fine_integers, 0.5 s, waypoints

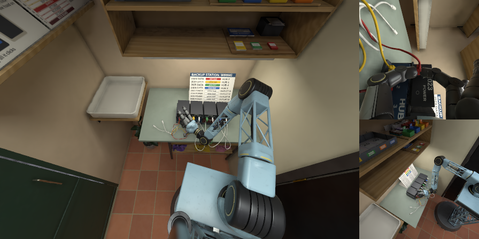R 585 391 107, 46 89 -3, 7 0 100, 3, tips 0 -15 156, 30 126 155, 0 11 159, -30 121 160. Base. Camera 8 223 999, 53 16 -83, 28 -96 0
58504,39081,10704,5475,19989,19588,342,0,-1542,15642,3034,12602,15512,0,1131,15888,-3035,12108,16028,0,0,0

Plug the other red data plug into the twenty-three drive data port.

59010,39248,10663,5502,20027,19646,0,0,57,14600,3034,12562,15547,0,-1571,14017,-3034,12275,15826,-7,0,3
